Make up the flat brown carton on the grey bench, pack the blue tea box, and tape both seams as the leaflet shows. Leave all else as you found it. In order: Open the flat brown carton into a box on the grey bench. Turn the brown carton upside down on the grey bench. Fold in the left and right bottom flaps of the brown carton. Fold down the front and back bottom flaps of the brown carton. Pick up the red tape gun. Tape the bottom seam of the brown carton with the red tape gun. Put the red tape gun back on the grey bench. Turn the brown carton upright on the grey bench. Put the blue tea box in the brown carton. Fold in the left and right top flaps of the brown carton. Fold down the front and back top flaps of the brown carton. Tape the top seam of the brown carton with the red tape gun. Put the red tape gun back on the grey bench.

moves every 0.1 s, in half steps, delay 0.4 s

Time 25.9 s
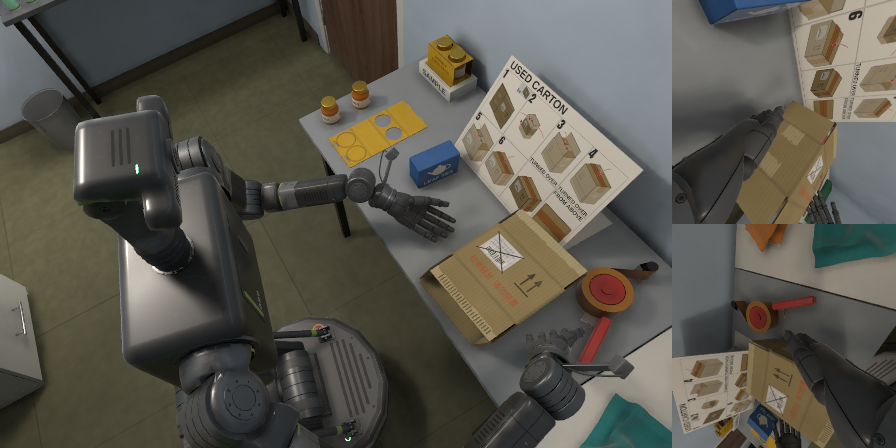C559 R569729330513519597537590478030t555604575i527644597m504654602r482645597l461621588e495710237 L529750389575491435460416465030t555396574i527356597m504347602r482355598l460379588e405744410

R482550504505472451500 L501508475538490494500e498504480
R479550504507464446500 L504512472536496482500e490502496
R479548507505464448500 L504516472533502474500e484500498
R477550508504464446500 L504520469532508470500e483502488
R479546509506464445500 L505522468530510468500e485504467
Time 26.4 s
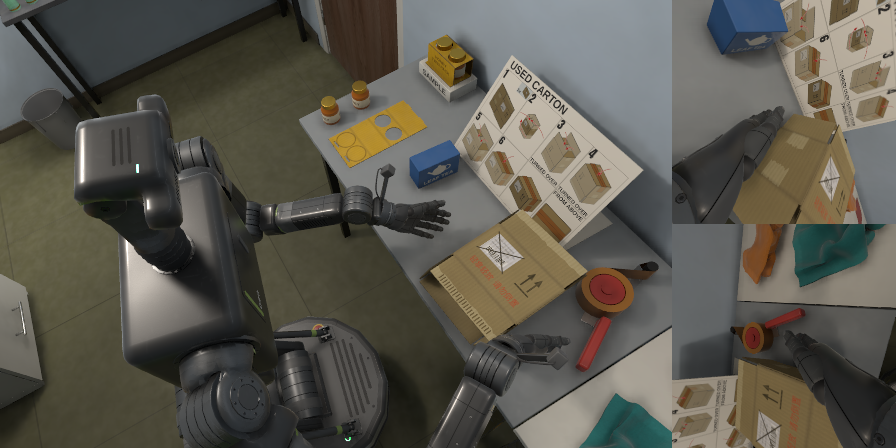C559 R565741331527518595559575469030t555604575i527644597m504654602r483645597l461621588e487716234 L529752384583514446467434433030t555396574i527356597m504347602r482355598l460379588e405747398

R479546509507466446500 L507522463530510468500e489508442
R480544508507466446500 L507522463532508467500e492508419
R479544509507464446500 L508522462532508467500
R481532509504470458500 L505518470523506475500
R487516507502484479500 L502510484512504489500
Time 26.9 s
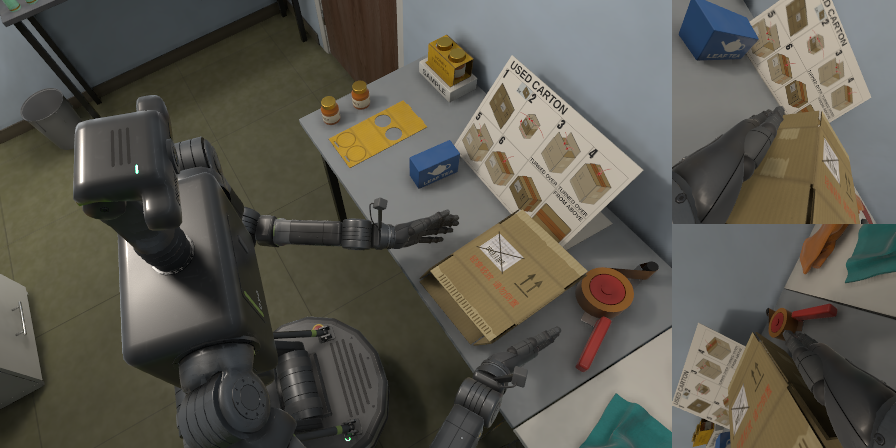C559 R558753333501506600592539497030t555604575i527644597m504654602r483645597l461621588e487714232 L531757376583509444450466421030t555396574i527356597m504347602r482355598l460379588e402748392

hold
hold
hold
hold
hold
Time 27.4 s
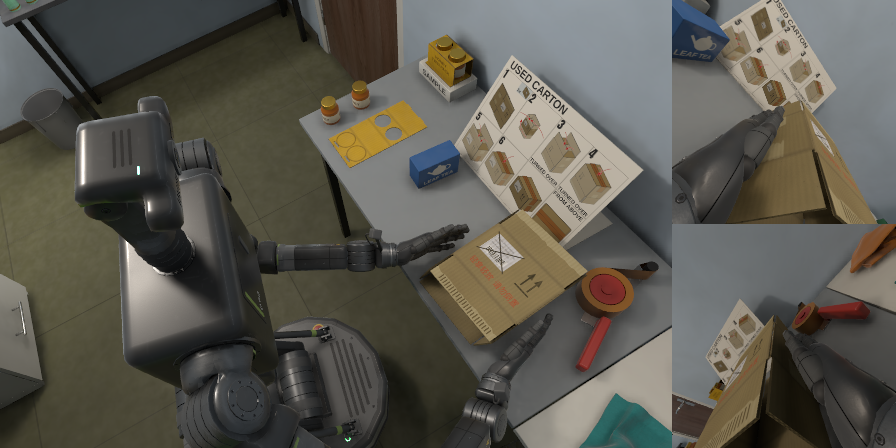C559 R554760334482505598598511517030t555604575i527644597m504654602r483645597l461621588e492715239 L532760369581505441442489419030t555396574i527356597m504347602r482355598l460379588e402748377

R501498501
R501498504 L500498503l500501500
hold
hold
Ll499496495
hold
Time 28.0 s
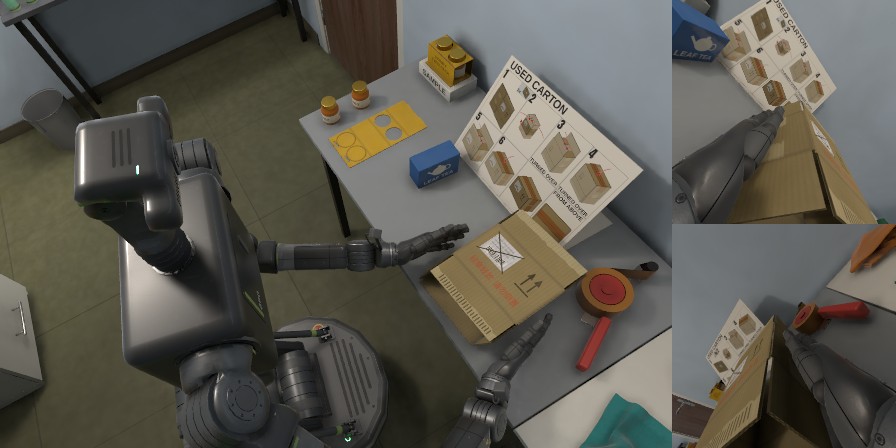C559 R554760335483505598598512517030t555604575i527644597m504654602r483645597l461621588e492715239 L532760369581505441442489419030t555396574i527356597m504347602r482355598l460379588e402748378

hold
hold
hold
Le500500503
Le500500506
Le501500510
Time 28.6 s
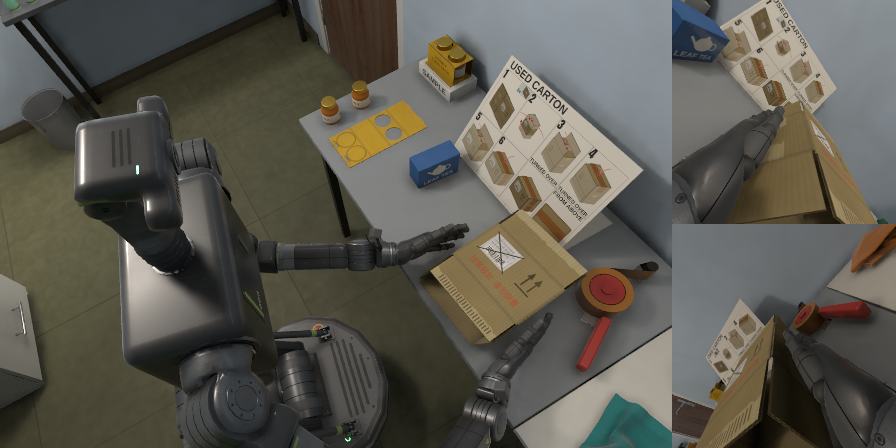C559 R554760335483505598598512517030t555604575i527644597m504654602r483645597l461621588e492715239 L532760369581505441442489419030t555396574i527356597m504347602r482355598l460380588e402748378

Le501500516
L500500503e502500526
Ll500498497e503500535
R496498507 L503498494e508500528
R487498524500498500500 L513498476499498499500e517502498
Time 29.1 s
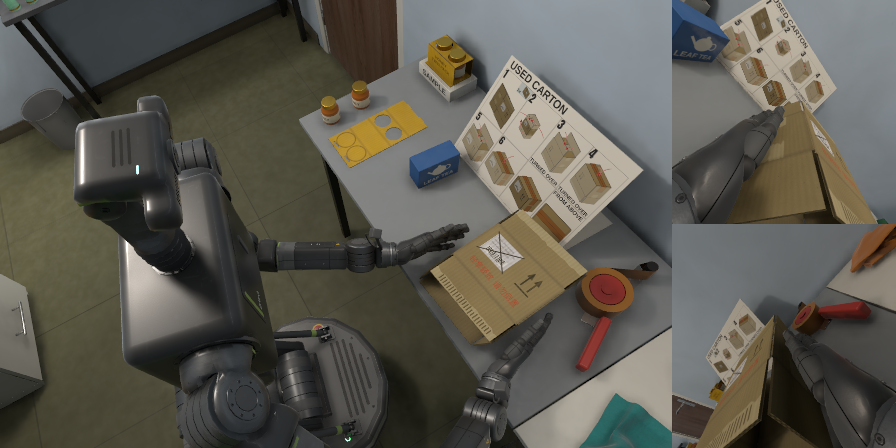C559 R554760335483505598598512517030t555604575i527644597m504654602r483645597l461621588e492715239 L532760369581505441442489419030t555396574i527356597m504347602r482355598l460379588e402748380

R479498536 L521500464
R479498536 L521500464500498500500
R485498525 L516498474
R490498515 L507498485l499498497
R494500508 Lm500501501r500501500
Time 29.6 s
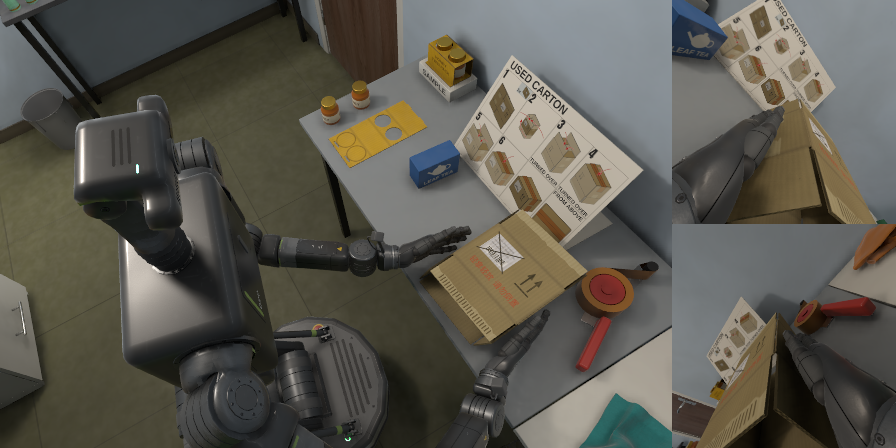C559 R552760339482505598598512518030t555604575i527644597m504654602r483645597l461621588e491716240 L535760365582504442443489419030t555396574i527356597m504347602r482355598l461379588e405749381

Ri500498503m500498503 Li500501501r500501500
R496496507m500497503r500499501 L501492499i500501501r500501501l499499497e501498499
R494486508498500504500i499497503m500498502l499502496 L503482503496504501500i500501500m500502502r500501502l499499497e501500513
R493478510497500508500i499497503m499499501l499502496 L501474501494506506500m501502503r500500501l499499497e503500535
R491474508496500510500i499497503m499497503r500499502 L500472503494508508500r500502502l500499497e510500562
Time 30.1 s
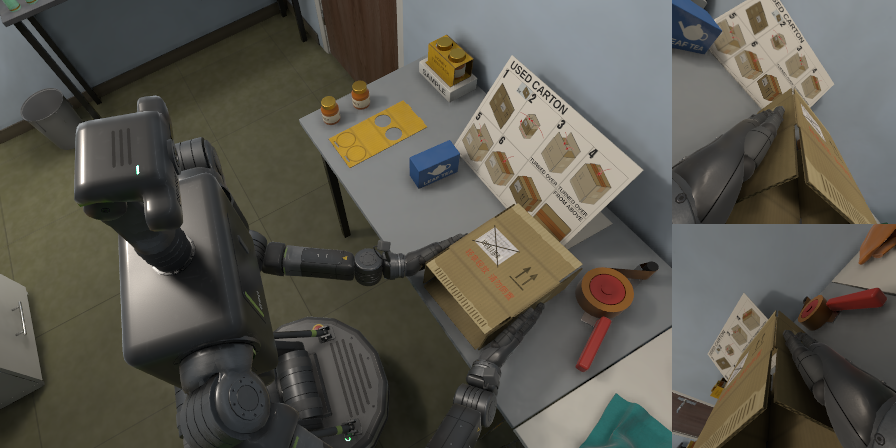C559 R550760341483505598598511517031t556604575i527645595m505655600r483645597l461621588e490718241 L537761362582505444444489418030t555396574i527356596m504346600r482354596l460378586e407748378

R491472508496502510500l500502497 L499472501494508508500i501501501l500499496e515496580
R491472508496502510500m500496504l501500500 L499472501494508508500i501500500m501503503e519494581
R490472510494502511500i500497504r500499501 L499472501493508510500i501501501m501503504r501502503l500499497e524490577
R490462510491504517500m500496504r500500499l500499500 L501462504490510515500l500500501e534480597
R486448514488508525500m500496505r500500499l499503496 L503448509485514522500i500501502r501503504
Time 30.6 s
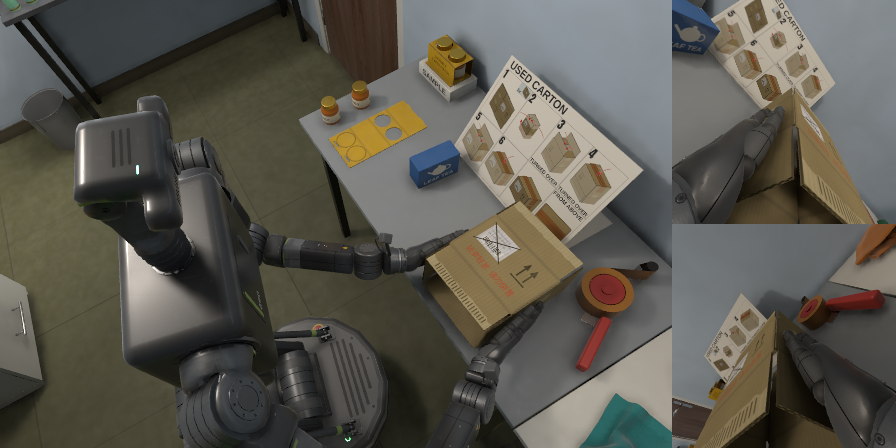C559 R550756342485507599598518513030t555604575i527644596m504654600r482645597l460621587e489716237 L537756363581508441443483419030t555396574i527356596m504346601r482354596l460377585e408748388

R485442517487510529500r500500501 L502442514484518529500m501502503l500502503
R484444518486510532500r500500501l499504494e504484490 L501446513484520532500i500501502r500503503l500501501
R484448518486510532500i500498502r500500501e516480496 L504448513484518532500
R488448517488510531500l499502497e524476502 L505450511485518531500m500504504r500503503l500500501
R488454517489510532500m501496504r500501498l500499500e527480511 L507454510486518532500i500501501m500503503r500503504l500501501
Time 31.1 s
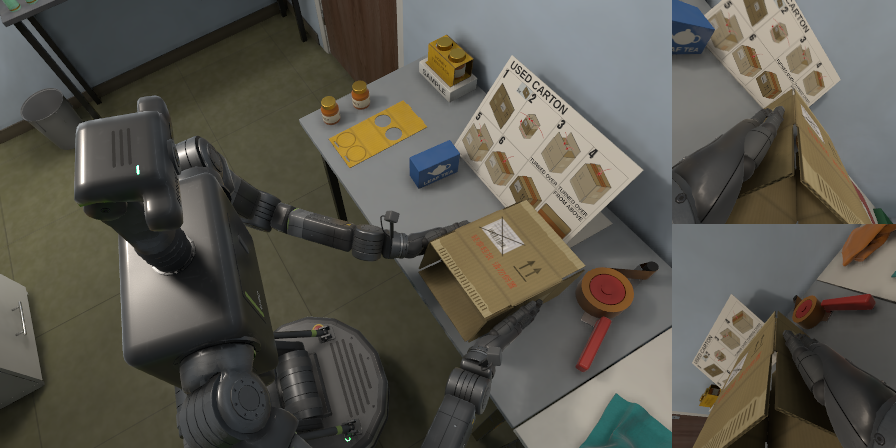C559 R548746343491514599594535503030t555604575i527644597m504653602r482645597l461620589e487715232 L537746366575514435442466426030t555396574i527356596m504345601r483354596l460377585e417742412

R491454517491510534500 L507454510486520532500m500503503l500500501
R491458517492510535500r500500499l500502497 L508460509486520532500
R492462518492510535500l499504495 L508462509486518532500i499501501m501504504
R492466518492510535500i500498502 L510466507488518534500r501504504l501502502
R494468517494510534500 L511468506488518534500l500501500
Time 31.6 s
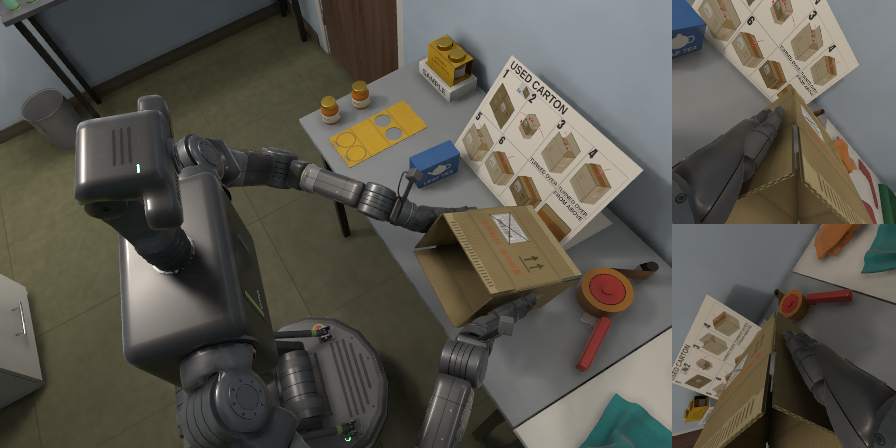C559 R547735346498525597580559487029t555604575i527643597m504653602r482645598l461619589e491710233 L538736370561525425448441438030t555396574i527356597m504346601r482354597l460377585e431728431

R495474515495510535500l500499500 L513472505488518534500l501501501
R497478517498510535500r500501497 L513476505489518532500l500499499
R498482516498512535500r500501497 L514478503489516532500r500503503e552458497
R498484516498512535500m500497504r500502496l499504495 L514482500491516534500
R498488513499512537500r500502496l499504494 L514488500491516534500
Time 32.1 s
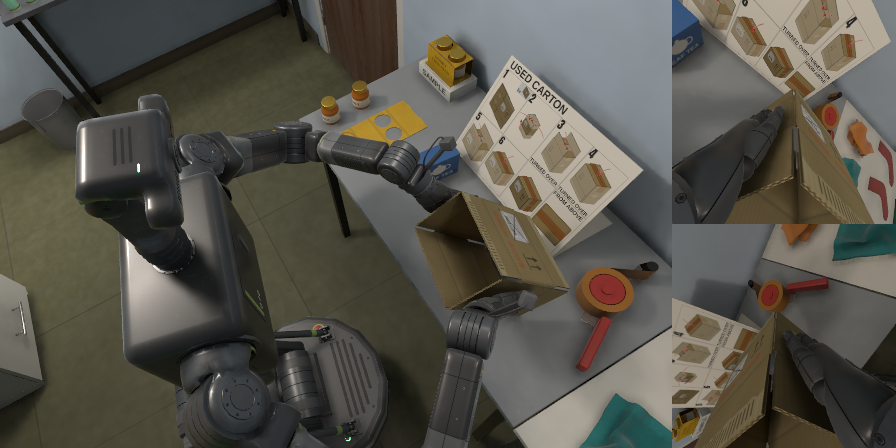C559 R546729348500533594557577473029t555604575i527643597m505653602r482644599l460621588e499706240 L541729373542534416462423450029t555396574i527357597m504347602r482355597l460378586e443716436

R498492513501512535500r500502495l499504494 L516492499491518534500m500504504
R500498511501512535500r499503494e516490526 L516498499492516535500
R501502510501512535500i499498502m500497504r499503494l500502497 L516500496494516534500m500504505
R503508509503512535500r500500501l500499501 L514506495494516534500m501505505
R503512509503512533500i499498503m500496505r500498504 L514510495495514532500m501504505r501503504e555458456
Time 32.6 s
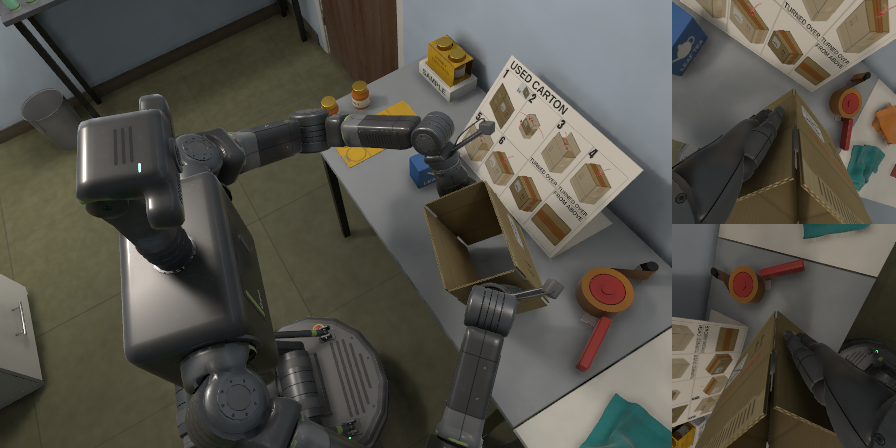C559 R547726350500538593528589464030t555604575i527643597m505654602r483645597l460621588e504703247 L544727376521538410482411458029t555396574i526357597m504347601r482355597l460377585e457706434

R504520507504508527500l500502497 L510518493495510524500i501500500
R503524506504504518500m500493507l499503496 L507522493495504515500
R497518494504500504500m500493507l499504495 L498518504496502504500m500504505r500504504
R489504480504500490500i500498502m500493506l499503495 L491504520496500490500
R488482470506500483500i500498502m500498502l500502496 L487484529493500481500
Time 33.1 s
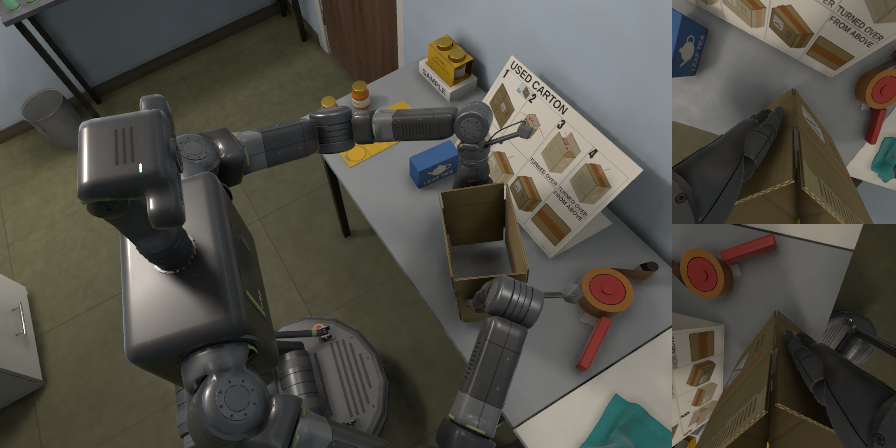C559 R548730351499539592498592461030t555604575i527644596m504654602r482645597l461620589e507702253 L548730377501540408503408460030t555396574i527357597m505346602r483355597l460377585e470697424

R489458471506500483500i500501499m500501499l500499500 L487458529492500483500m500501500r500499499
R493432479509500486500i500501498m500504496 L492430521490500487500m500497497r500497497
R496412487512500489500i500501498m500503497l500499501 L495412513488502490500m500497496
R496400490514500492500m500503497l499503496 L496400510486502491500m500497497
R496398490513498493500l499504495e506466483 L494398508486502491500m500498497
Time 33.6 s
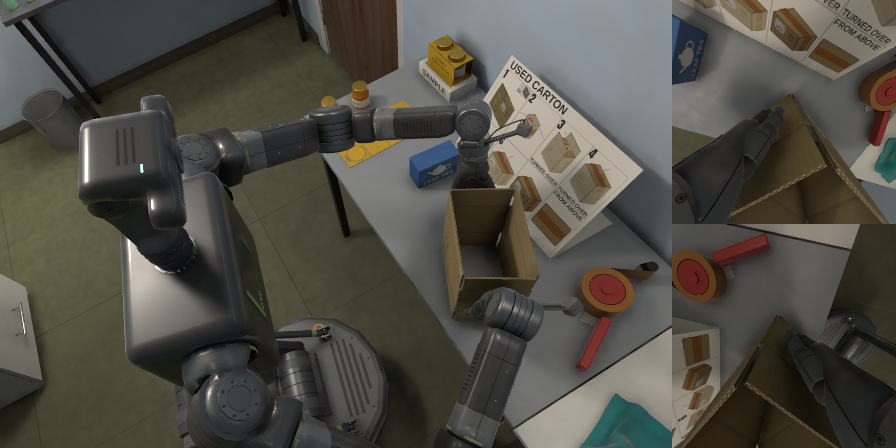C559 R547729346501537593503593463027t555604575i526642599m504650606r482645597l461621588e504703246 L547729381502537407497407463028t555396574i527357597m505350606r483358601l460377585e466698428

R495398491512498492500e509464486 L494398508487502493500m500497497
R495400491512498492500e509466489 L494400508487502493500m500498498
R494432494509500495500 L494430506490500496500m500498497
R497466497 L497466503494500497500m500498498
R497494500501500499500
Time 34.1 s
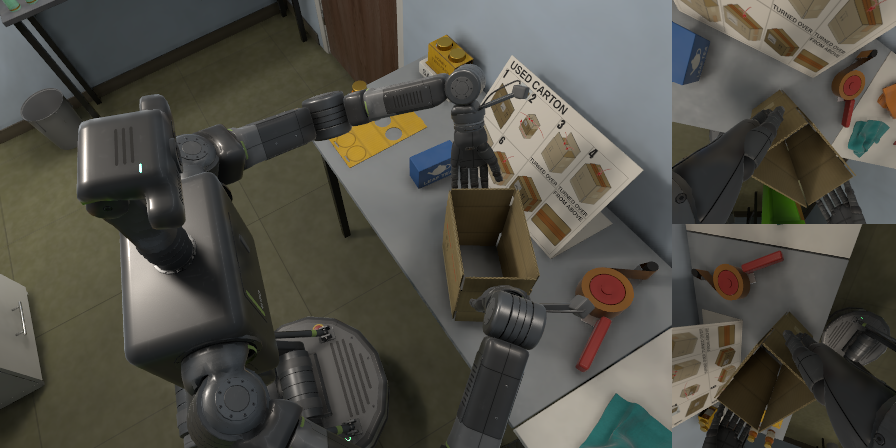C559 R546704343503526596511596473030t555604575i527643597m505654602r482645597l460620589e505696241 L546705384504527404489404473029t555396574i527357597m505347603r483356598l460377585e466692433

R500498500
Lm500500499
Lm500501501
Lm500502502
R494498500 L496498498
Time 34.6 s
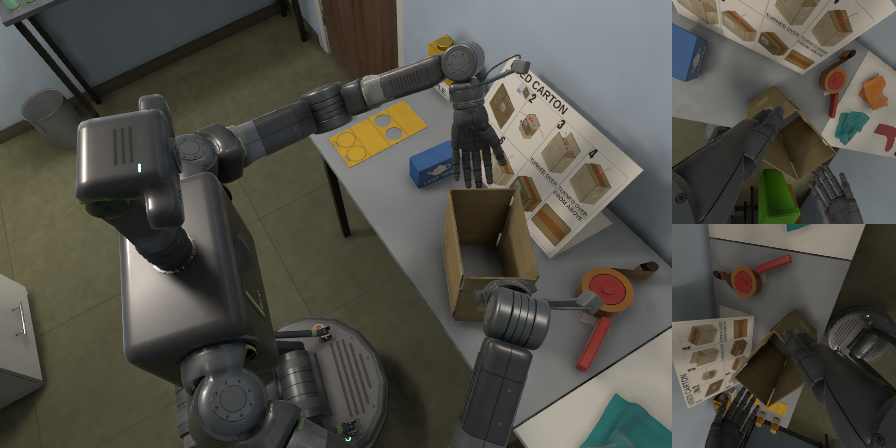C559 R546696343503523597514596477030t555604575i527643597m504654602r482645597l460620589e506693241 L546696385504522403487404477030t555396574i527357597m505345600r483356598l460377585e466689433

L493498498
hold
L497498500
hold
hold
R502498517 L502498479503500500500
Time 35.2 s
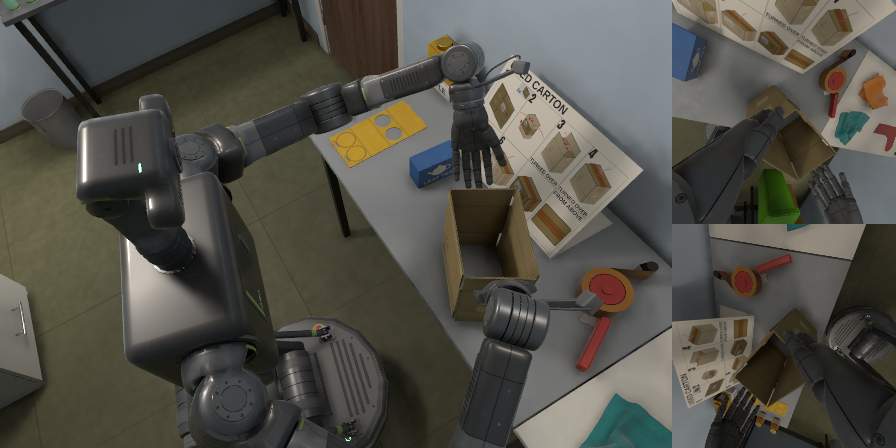C559 R546696343503522597514596477030t555604575i527643597m504654602r482645597l460620589e506693240 L545696384504522403487404477029t555396574i527357597m505347602r483356598l460377585e466690434

R508498537499498499500 L505500459504498499500
R506500555494498500500 L504504444507498499500
R501506562490500501500 L500510442508498500500
R498514565490502501500 L499520441511498500500
R498528565489502500500m499496504 L499532441511498500500e510506482
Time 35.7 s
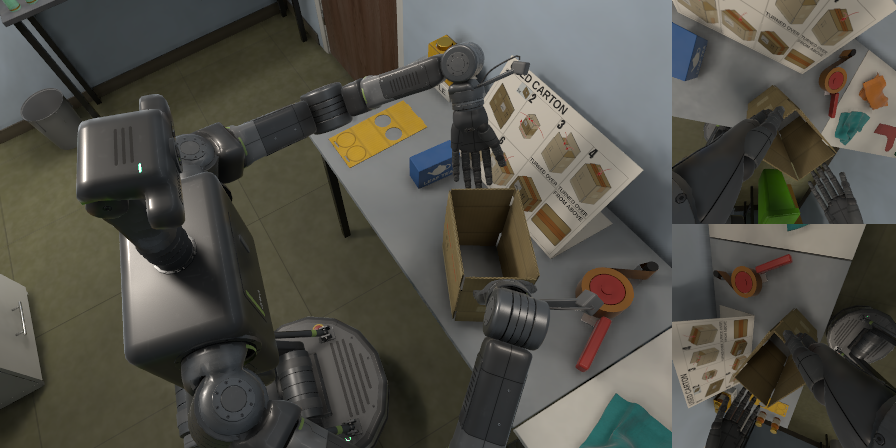C559 R546696345503523597514596477030t555604575i527643597m504654602r482645597l460620589e507693244 L546696382504523403487404476029t555396574i527357597m505347602r483356598l460377585e467690432

R497542558489502500500 L498544449508500500500
R497552549490502501500m498494507 L500554459508500500500m500502503
R498560538493502501500m497495506 L499564470508498500500m501503504
R498566524493502501500 L499568479508498500500
R498568507490502501500m498495506 L499566493508498500500m500502502
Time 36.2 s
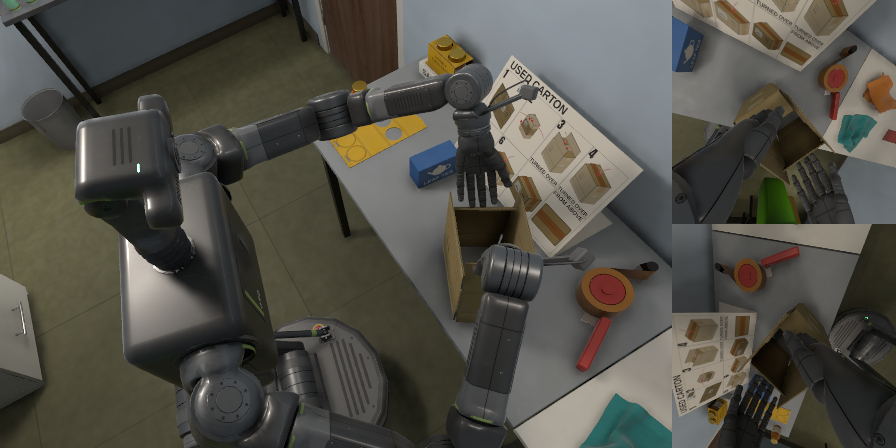C559 R547700359504533594514593467032t555604575i527643596m506658596r482645597l460620589e513691259 L546701369506534406487407465030t555396574i527357597m504345600r483355598l460377585e471690428

R497564491489502500500m499496505 L497562508508498500500m499501501
R496560479486504500500m499497503 L497556523511498500500m499500500
R496550470487504501500m499500500e495506483 L496548528513498502500m499499498
R498530477492502500500m500503497r500502498 L497526523508498500500m499498498
Rm501504496 L498510513i499499499m499497497r499499498
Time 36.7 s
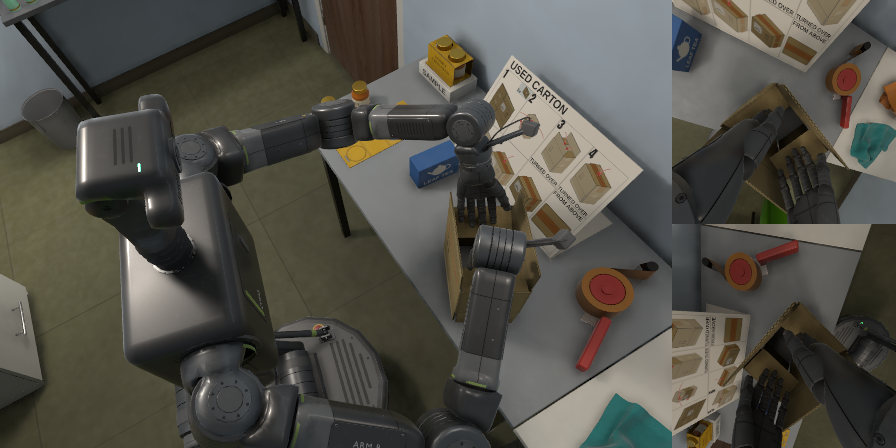C559 R547715365505543590513589457028t555604575i527643596m504650605r482645597l460620589e512695265 L547716364507544410488411456028t555396574i527357597m505350605r483355598l460377585e470695425

Rr500503496 Lm499496496
Rm502504496 Lm499497496r499498498
Rm502504495r499503496 Li499499498m499497496
Rm501504496 Li500499498m499495494
Rm501503496 Lm499494493
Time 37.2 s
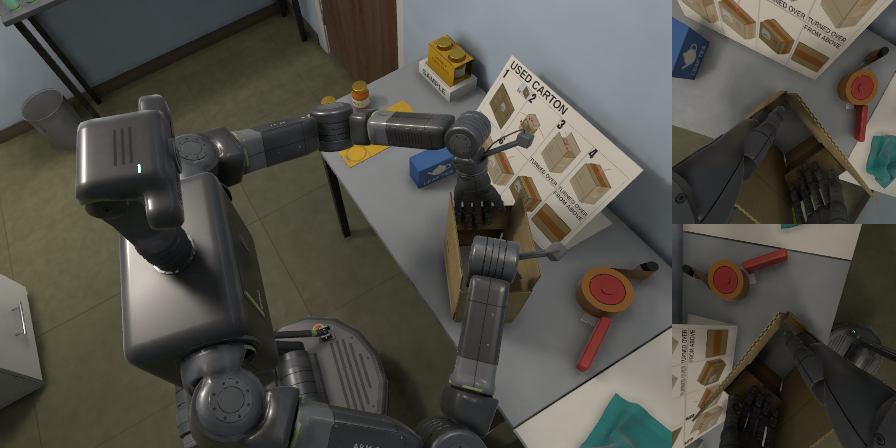C559 R547723361507549587513586450028t555604575i527643596m503650606r483644599l460620588e512696262 L547723367508550414488414450027t555396574i527358598m505350606r483357599l460377585e469696426

Rm501503496r499503496 Li500499499m500493492r500499499
Rm501503496 Lm500493491r501500500
R499496499m500503497 L498500507m500493491r500501501
R498482513501500501500m499501498r499504496 L499484493499500501500i500499500r500501501
R499464525504498502500m499501498 L498466480496500501500
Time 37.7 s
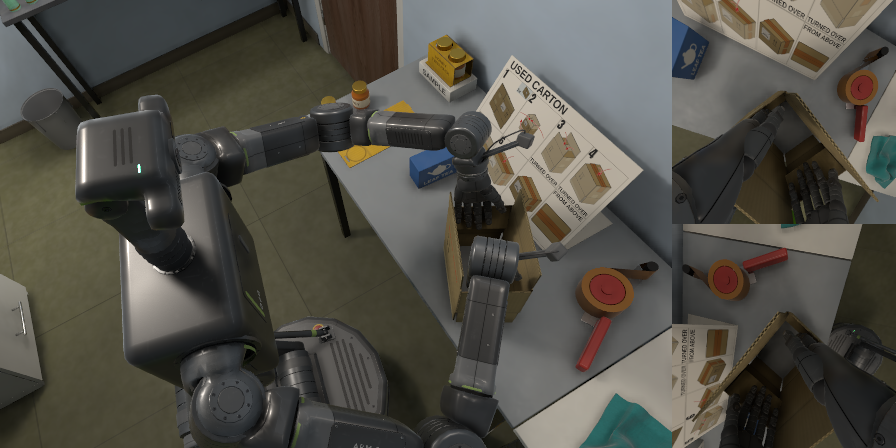C559 R547723361507549587513586450029t555604575i527643596m505653602r483644598l460621588e512696262 L547723367508550414488414450028t555396574i526357597m504350605r482354597l460377585e469696426

R498440527504498499500r499502497 L498440474494500500500
R497426517m500501498r499501498 L496426482i500501501m500496495
R496418507501500499500r500499500 L496418490m500498498
R496412501r501498502 L497412497
R497408497m500500501r501498503 L497408503m500504505e517446500
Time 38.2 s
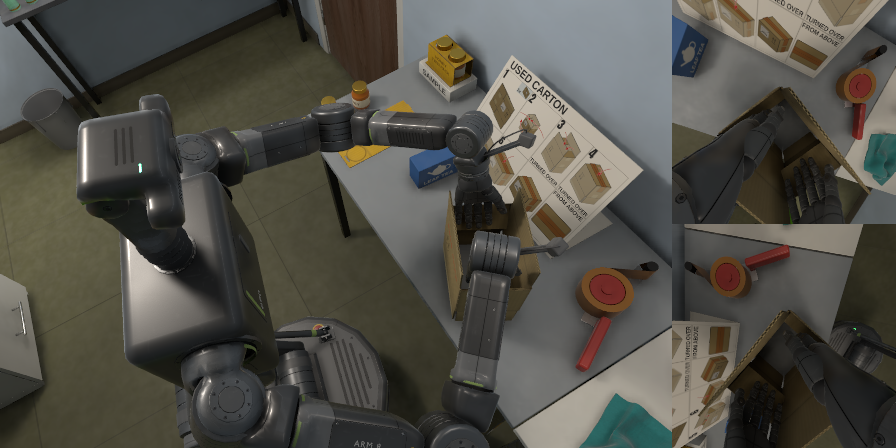C559 R548719364506547588512587452029t555604575i527643596m504653602r482647596l460621588e513694266 L547719364508548412489413452031t555396574i527356596m504345599r482355598l460377585e471695425

R497410494 L498412507m500504506
R497442494 L498442507
hold
hold
hold
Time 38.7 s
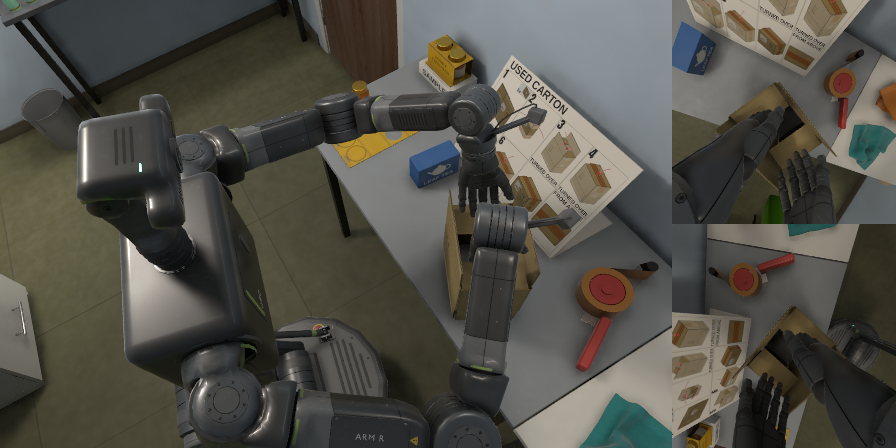C559 R547698365506547588513587453030t555604575i527643596m504654601r482645597l460621588e516684269 L547698363508547412489413452031t555396574i527357597m504344599r482355598l460377585e475683424

hold
R501454504e507468513 L500454500499502499500
R505416509e509448524 L500418500500504494500
R504424504503490494500e507456513 L490428501503514477500
R503464494509476489500 L476474504508522459500
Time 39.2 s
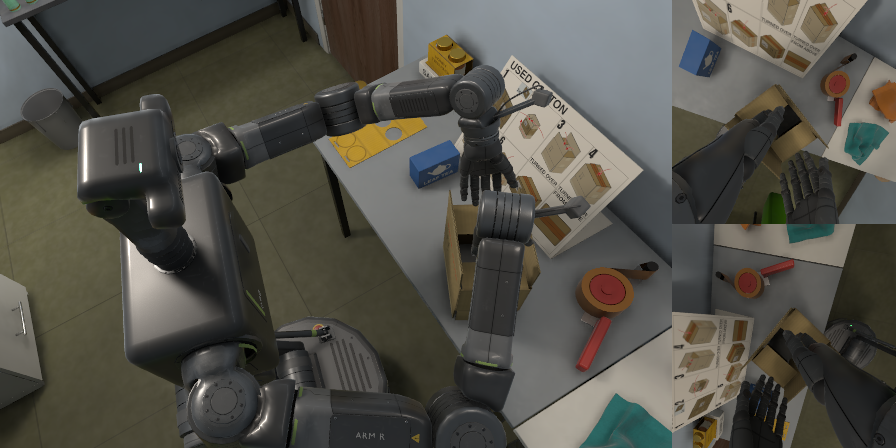C559 R547693365506547588513587453030t555604575i527643596m504654602r482645597l460621588e517682270 L547693364508547412489413452030t555396574i527357597m504346602r482355598l460377585e475682424

R507484487512468486500 L469498505510526446500
R507486487510466485500 L466498505511528442500
R507486487510466485500 L466498505510528444500
R506486489510466485500 L467498506510528444500
R506486489510466485500 L466500505510528444500
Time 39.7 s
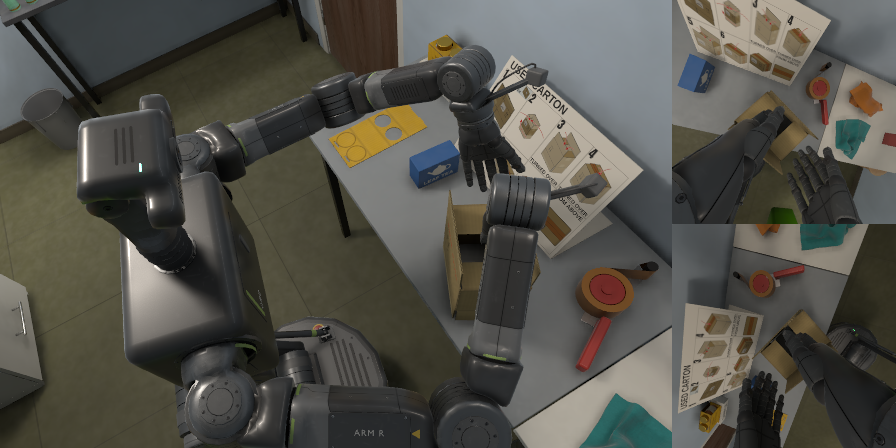C559 R549680365497542591524588460030t555604575i527643596m504654602r482645597l460621588e518676270 L544682365508549413462421452030t555396574i527356597m504346602r482355598l460377585e472679429

R506486489510466485500 L466500505510528444500
R505486487510466485500 L464500509508528445500
R506486489512468486500 L462498512510528446500
R506484489510468488500 L459498517513528449500
R506484489509466486500 L456498520515530455500e437512538
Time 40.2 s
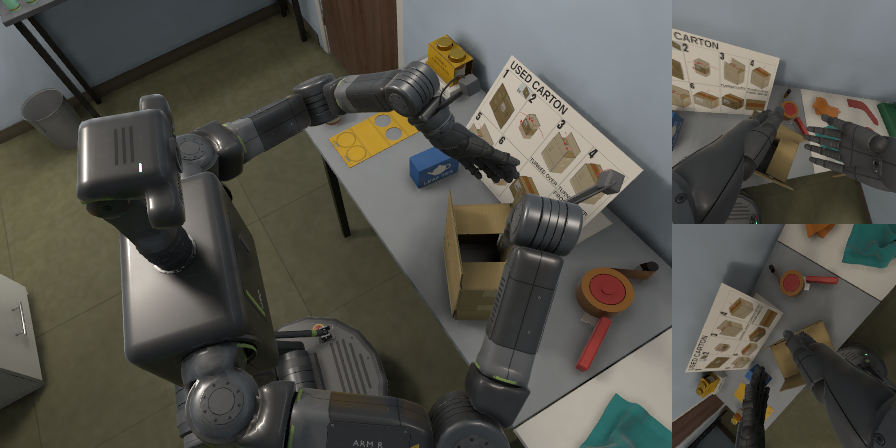C559 R550677362474536590545586478030t555604575i527643596m504654602r482645597l460621588e517678266 L536683366513553416419457461030t555396574i527356597m504346602r482355598l460377585e460690440

R506484489510466485500 L454498524525536471500
R504486490510466485500 L454496527538542488500
R506486489510466485500 L454494530547544497500
R507484490510468485500 L451494533548542498500
R506484489510468485500 L445496535548542498500
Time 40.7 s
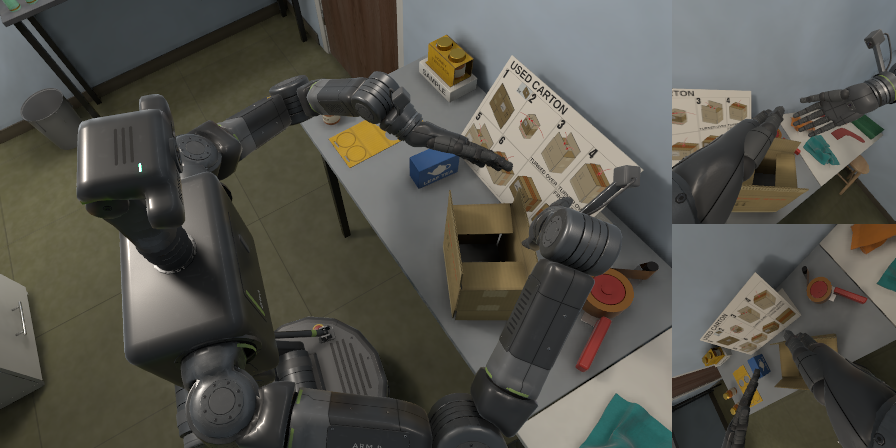C559 R551673359453533582559581502030t555604575i527643596m504654602r482645597l460621588e517678266 L526683371512560421401498483030t555396574i527356597m504346602r482355598l460377585e444694450

R502484490512468486500 L441496540548544498500
R495486486513470488500 L438496540548544498500
R488486481517474489500 L440496538547542497500
R478488477520480492500 L440498538548542498500
R474490475521484496500 L444498534545540498500
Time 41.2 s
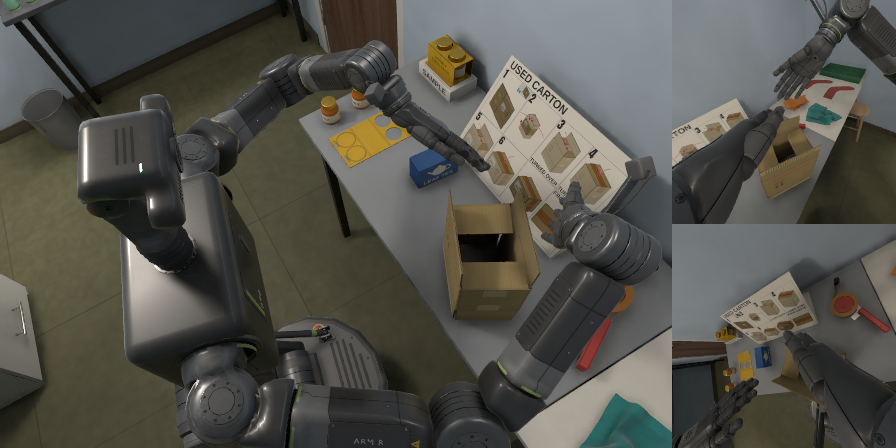C559 R553670357435533568564572527030t555604575i527643596m504654602r482645597l460621588e518677270 L512683381489587452402499521030t555396574i527356597m504346602r482355598l460377585e443683454

R481494480514490498500 L464498520530526499500
L484498507513510499500
hold
hold
hold
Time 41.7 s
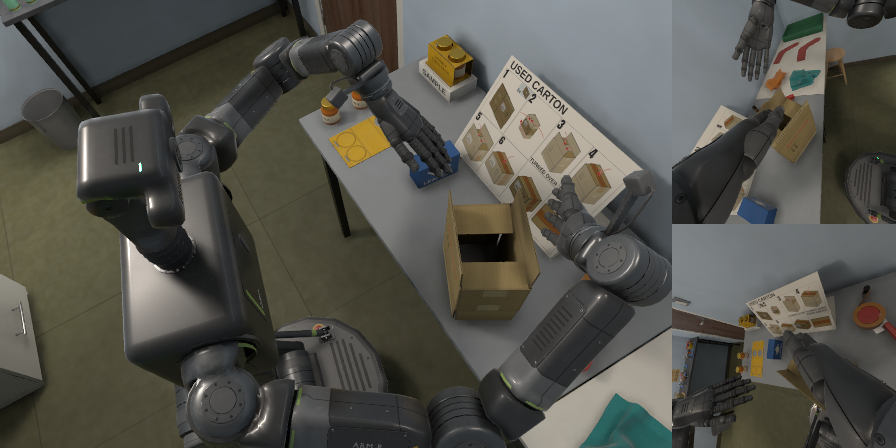C559 R548667351425527561562562548030t555604575i527643596m504654602r482645597l460621588e517681267 L498684391481598492414487549030t555396574i527356597m504346602r482355598l460377585e443676456

hold
hold
L499496496
hold
L500498497
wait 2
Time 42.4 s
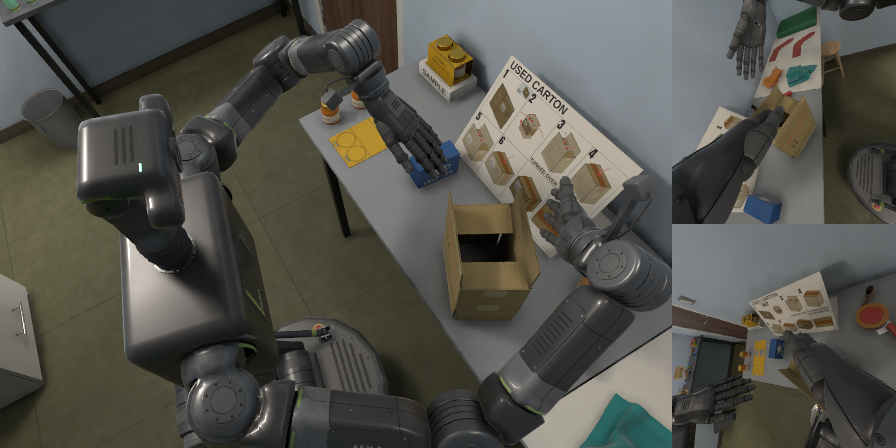C559 R548667351425527561562562549030t555604575i527643596m504654602r482645597l460621588e517681267 L498684391481598493414486549030t555396574i527356597m504346602r482355598l460377585e443676456

hold
B501497504
B502488514
B505476529
B509464544
B512454556
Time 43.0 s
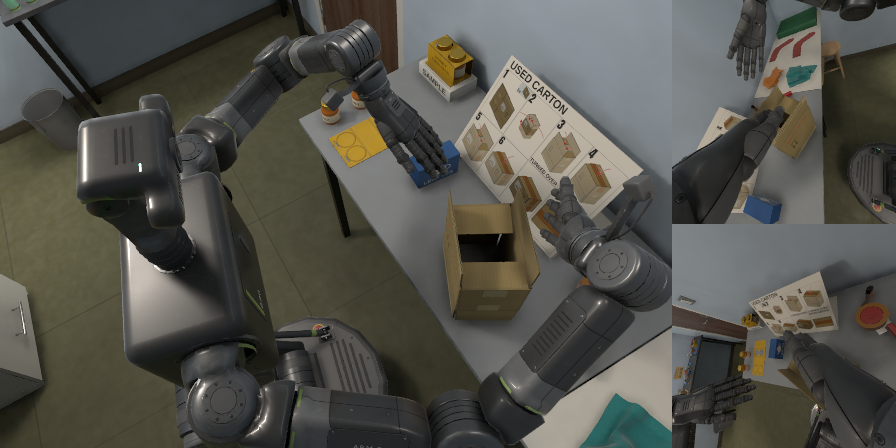C559 R548667351425527561562562549030t555604575i527643596m504654602r482645597l460621588e517681267 L498684391481598493414487549030t555396574i527356597m504346602r482355598l460377585e443676455

R504500490501500501500 B513447564
B515443569
B516442572
B515445568
B513449563
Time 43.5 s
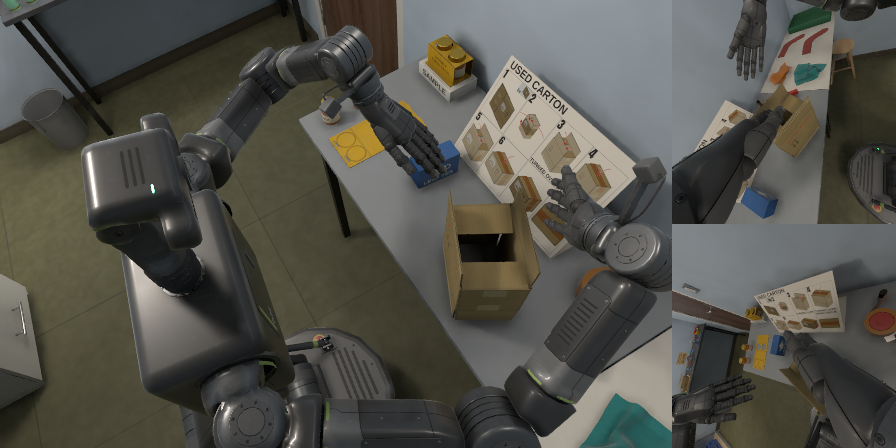C559 R552667355417527549554562557030t555604575i527643596m504654602r482645597l460621588e537681267 L497683387482598490408487536030t555396574i527356597m504346602r482355598l460377585e433675440

B511457553
B508468540
B505479526
hold
hold
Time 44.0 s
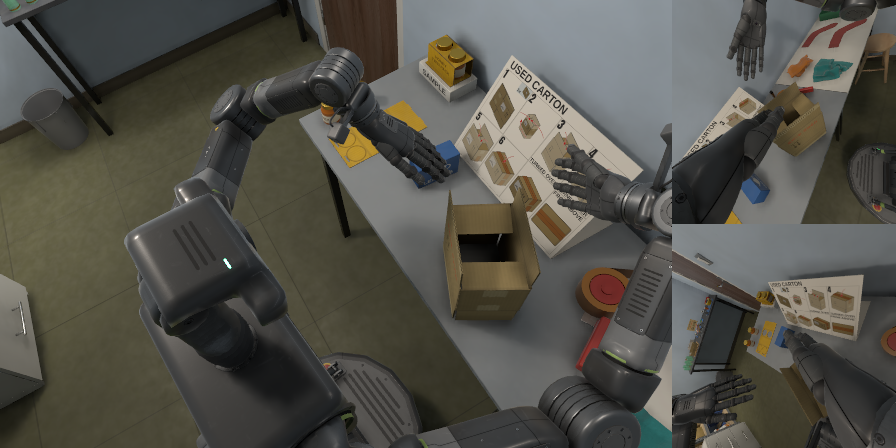C559 R559667362407526527537562569030t555604575i527643596m504654602r482645597l460621588e565681273 L498684379485598486402486512030t555396574i527356597m504346602r482355598l460377585e421676415

hold
hold
hold
hold
hold
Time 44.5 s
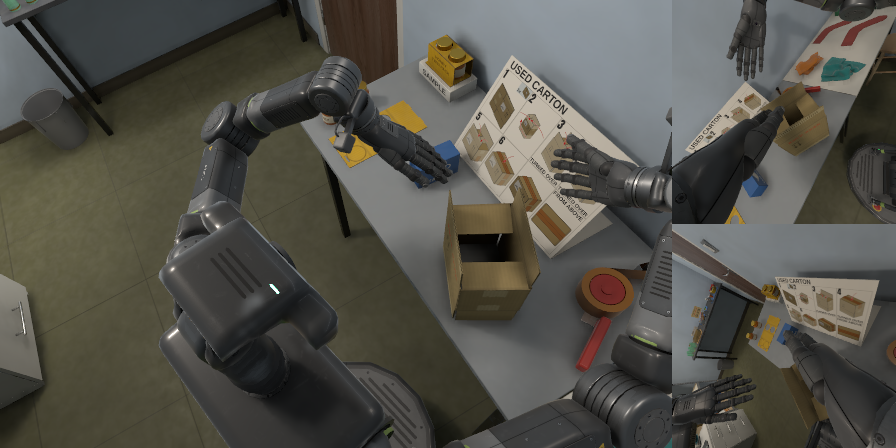C559 R559667365406527521533562571030t555604575i527643596m504654602r482645597l460621588e569681275 L497684378486598485401487506030t555396574i527356597m504346602r482355598l460377585e419676411

hold
hold
R497538497501500501500 L496542496507506502500
R502580496503500506500 L496586493513510505500
R506608494503500509500 L496612490515514505500
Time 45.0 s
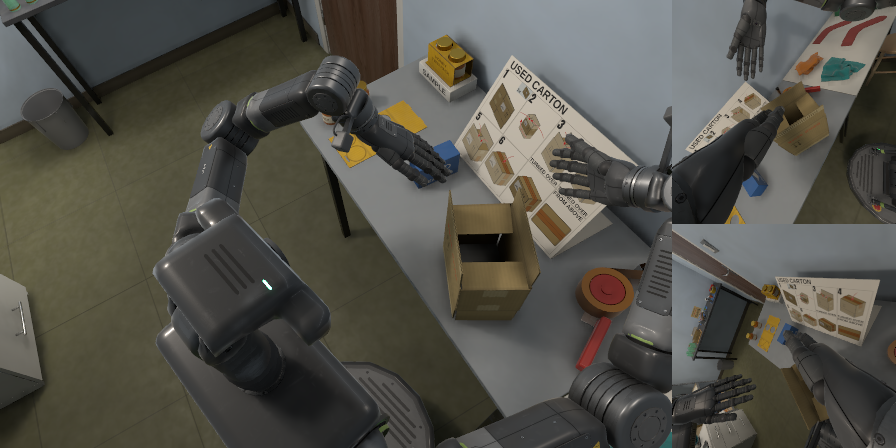C559 R560667365406526521533562571030t555604575i527643596m504654602r482645597l460621588e570681275 L498684378486598485401486506030t555396574i527356597m504346602r482355598l460377585e419676411

R504602493504498507500 L496608490515514505500
R500598494504498507500 L493608490515512505500
R496584496503500506500 L495598491514512503500
R490566496501500504500 L503566494510508502500
R486542497 L516526496
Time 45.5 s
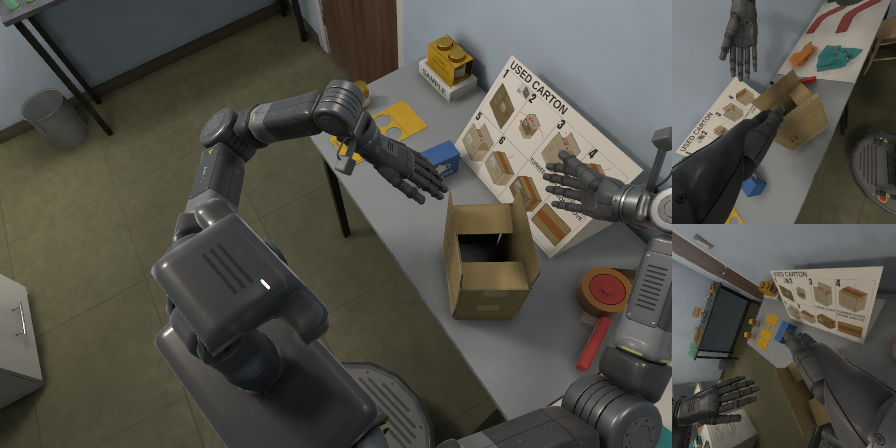C559 R560683364405522521531562572030t555604575i527643596m504654602r482645597l460621588e568693271 L497701377482598494402483511030t555396574i527356597m504346602r482355598l460377585e416684409

R479520498501500501500 L527502499
R473506498 L534498498
R468498498 L537496498
R465498498m500501499 L538496497m501503503
R460502499m500498501 L541504497m500503503
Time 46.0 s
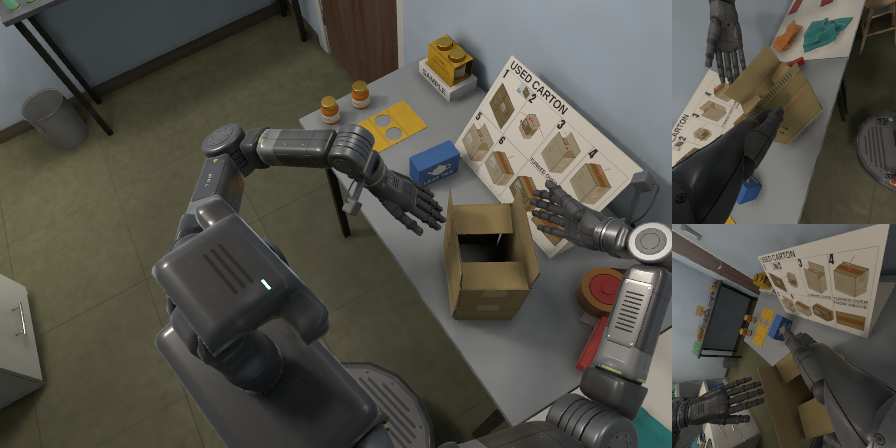C559 R559700364404518521528562574030t555604575i527643596m504654602r482645597l460621588e564703268 L498718377480598503404480516030t555396574i527356597m504346602r482355598l460377585e417690408

R455508499m500497503 L541514497m500497495
R453518500l500501498 L540528498m499493491
R453528500l499501498e490520490 L538538500m499491490
R459540500m500497503r499496505 L531548498m498491490
R467544501m500499501r498496505l498501497 L521548499m498491491
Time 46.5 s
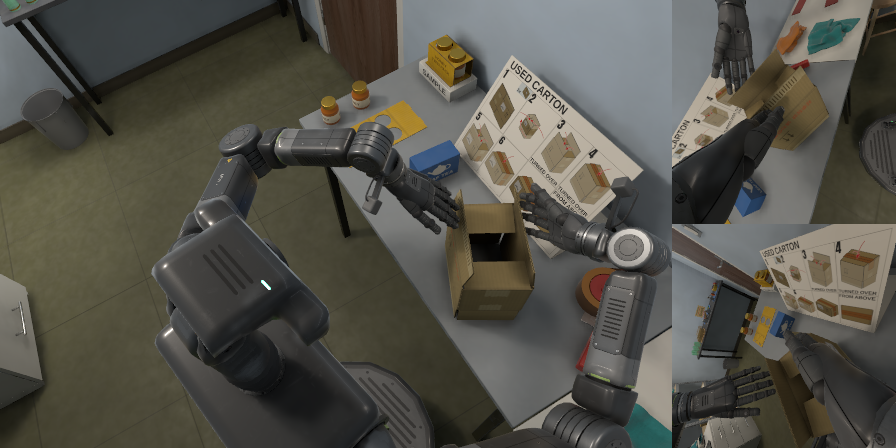C559 R551701364404519522529561574031t555604575i527643596m504656599r483648594l460622587e563706265 L508718377481598503403480516026t555396574i527356597m505354610r482355598l460377585e427691407

R476534501r497495506l498501497 L510534499m499495494
Rm500501499r496495506l497501496 L503516500
Rr496496504 Lm499500499
Rr497497502l496497500 L499502499500500500500m499500499
R497506500l496499498 L499492490497504489500m499502502
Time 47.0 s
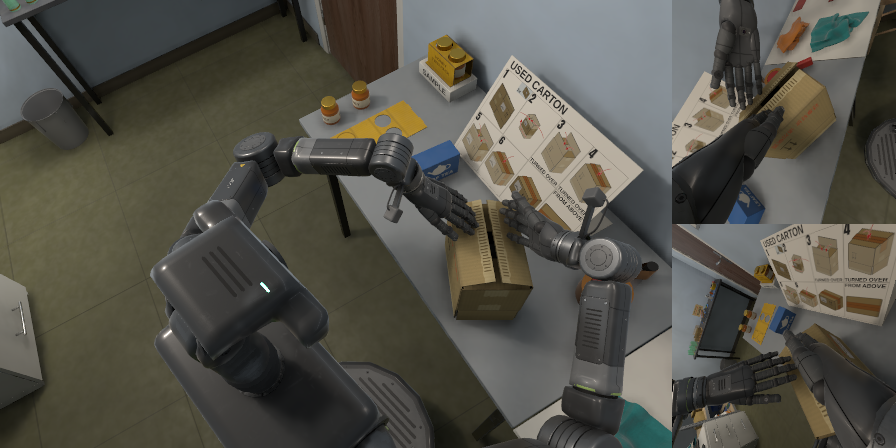C559 R544708363405521523531560574029t555604575i527643596m505652603r485647595l462622586e561711262 L516727376481598503403481516031t555396574i527356597m504344599r482355598l460377585e431695405

Rl495499499 L502486479495506477500m499503504
Rr498499501l495500499 L511494465494506473500m500504505
L520510454494504470500m502503504
Rr498500500 L528524448494502470500m502500501
Rl495500501 L534530446492500472500m503500501
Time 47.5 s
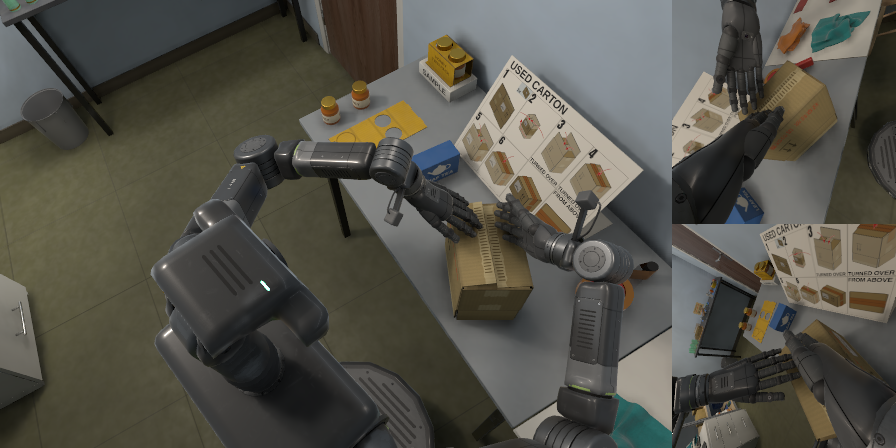C559 R543709364404519522529560574029t555604575i527643596m505653602r482641601l462622584e561711263 L516727376487599503402487518031t555396574i527356597m503344597r482355598l460377585e427697405

Rr499502499 L534532446492500472500m503500501
Rr499502498l494500501 L532532450492502472500i501500499m501501501e494544476
Rr499503497 L525536462495502474500i501500500
Rr499503496l494499501 L518540478496500479500i501501501l500500499
Rr500504495 L512542486495500480500i501502502m499500500
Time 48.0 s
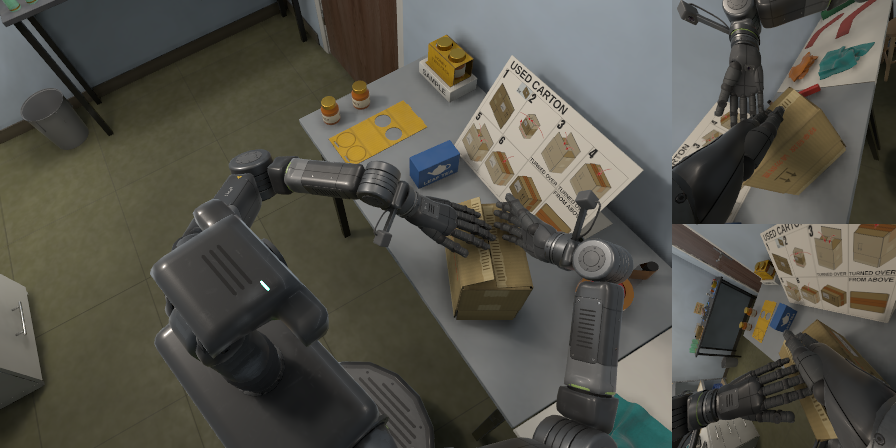C559 R542709364404519521529560574029t555604575i527643596m505653602r481641601l461622584e561711263 L524731364513599497403514520030t555396574i526356596m504346601r482355597l460377585e424707400

Rr500504495l494499501 L512544489496500482500l501501501
L512544489496500482500i502503503
Rr499502498l494501499 L512540489498502483500
Rl494501497 L506528492499502490500t501500500i502502503
R497502497l494501498 Li501503503l501502502
